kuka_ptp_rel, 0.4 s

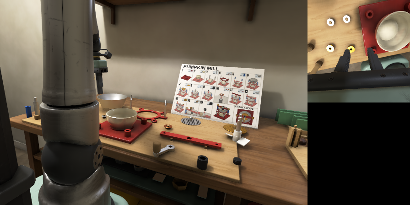R joints -17 2 20 110 -5 72 44, 357 214 965, -1 -10 -99, -9 -99 10, 38. Torso joints 358. Base. Camera -199 -274 1117, 89 37 -26, 39 -92 5

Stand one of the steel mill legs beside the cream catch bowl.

PTP_REL {A1 -6.93, A2 8.45, A3 4.22, A4 -10.78, A5 -0.91, A6 2.15, A7 15.37}
